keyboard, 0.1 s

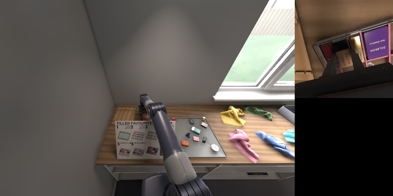R -31 786 675, -1 100 1, 97 1 24, 35. Base. Camera 825, 0 64 77, 100 0 0

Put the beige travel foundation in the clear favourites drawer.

> z15
